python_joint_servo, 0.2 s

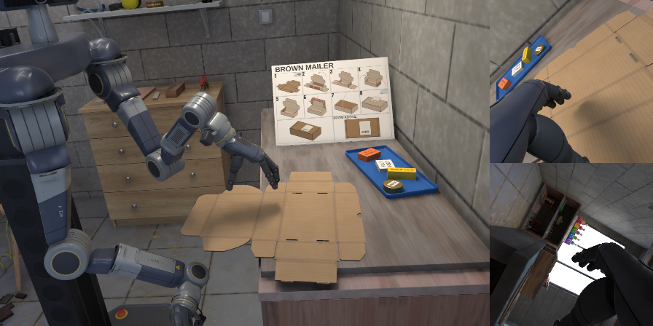R joints 55 7 -73 56 -66 -103 43, 284 -406 676, -68 -72 -17, 72 -69 5, 96, tips 15 -12 123, 21 106 124, 4 106 125, -13 107 122, -28 104 102. L joints -32 39 -10 90 -18 -99 34, 500 -51 912, 0 0 -100, -100 0 0, 96, tips 15 12 123, 21 -106 124, 4 -106 125, -13 -107 122, -28 -104 102. Torso joints 543. Base. Camera 570 -968 1390, -8 91 -41, 99 5 -9
right.servo_j([0.965, 0.118, -1.277, 0.973, -1.156, -1.801, 0.757])
right.gripper.move(0.096)
right.move_thumb(0.015, -0.012, 0.123)
right.move_index(0.021, 0.106, 0.124)
right.move_middle(0.004, 0.106, 0.125)
right.move_ring(-0.013, 0.107, 0.122)
right.move_little(-0.028, 0.104, 0.102)
left.servo_j([-0.558, 0.679, -0.168, 1.579, -0.306, -1.736, 0.585])
left.gripper.move(0.096)
left.move_thumb(0.015, 0.012, 0.123)
left.move_index(0.021, -0.106, 0.124)
left.move_middle(0.004, -0.106, 0.125)
left.move_ring(-0.013, -0.107, 0.122)
left.move_little(-0.028, -0.104, 0.102)
torso.move(0.543)
base.move(0.000, 0.000, 0.000)

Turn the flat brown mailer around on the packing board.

right.servo_j([0.971, 0.114, -1.278, 0.978, -1.163, -1.799, 0.753])
